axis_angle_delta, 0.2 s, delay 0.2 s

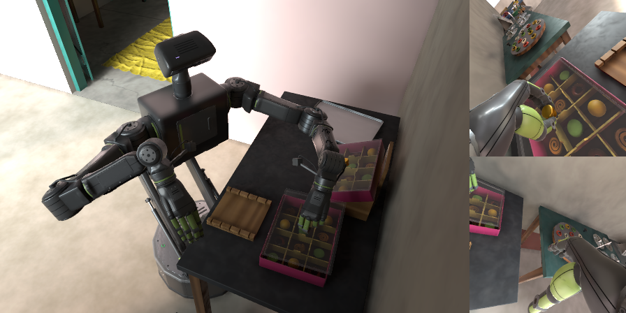R 424 -251 237, 0 0 -100, 100 0 0, 96, tips 15 -12 123, 21 106 124, 4 106 125, -13 107 122, -28 104 102. L 577 92 92, 2 2 -100, -38 93 1, 11, tips 16 -36 122, 24 -64 125, 6 -61 124, -10 -43 56, -22 -42 50. Base. Camera 985 -504 1053, -58 44 -69, 61 79 -2

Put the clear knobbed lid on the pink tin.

right position: 0.0 0.0 0.0
left position: -0.2 -0.3 -0.9; rotation: -0.76 0.36 0.54 0.2; gripper: 0.0; thumb: 0.2 -1.6 -0.6; index: -0.2 1.1 -0.4; middle: 0.0 0.5 -0.2; ring: 0.0 0.1 0.0; little: 0.0 0.0 0.0
base: 0.0 0.0 0.0
